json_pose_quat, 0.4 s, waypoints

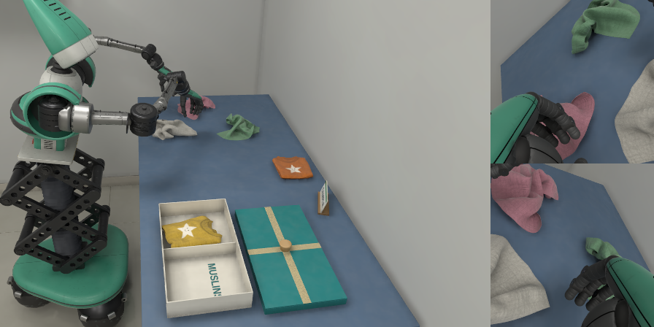R 543 162 135, -3 -3 -100, 70 71 -4, 34, tips 15 25 124, 21 73 125, 4 74 125, -12 74 121, -28 76 109. L 466 385 139, -9 1 -100, -100 -2 9, 25, tips 16 -30 122, 21 -69 124, 4 -72 125, -13 -74 122, -28 -76 109. Base. Camera 384 -1653 990, 20 83 -52, 98 -20 7
{"right": {"position": [0.543, 0.162, 0.135], "rotation": [0.006, -0.378, -0.926, 0.021], "gripper": 0.034, "thumb": [0.015, 0.025, 0.124], "index": [0.021, 0.073, 0.125], "middle": [0.004, 0.074, 0.125], "ring": [-0.012, 0.074, 0.121], "little": [-0.028, 0.076, 0.109]}, "left": {"position": [0.466, 0.385, 0.139], "rotation": [0.029, 0.713, -0.700, -0.037], "gripper": 0.025, "thumb": [0.016, -0.030, 0.122], "index": [0.021, -0.069, 0.124], "middle": [0.004, -0.072, 0.125], "ring": [-0.013, -0.074, 0.122], "little": [-0.028, -0.076, 0.109]}, "base": [0.000, 0.000, 0.000]}

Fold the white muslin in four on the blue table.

{"right": {"position": [0.559, 0.202, 0.046], "rotation": [-0.002, -0.413, -0.911, -0.003], "gripper": 0.039, "thumb": [0.015, 0.020, 0.125], "index": [0.021, 0.074, 0.126], "middle": [0.004, 0.073, 0.125]}, "left": {"position": [0.473, 0.350, 0.045], "rotation": [0.004, 0.808, -0.589, -0.002], "gripper": 0.038, "thumb": [0.015, -0.020, 0.124], "index": [0.021, -0.073, 0.126], "middle": [0.004, -0.073, 0.125]}}
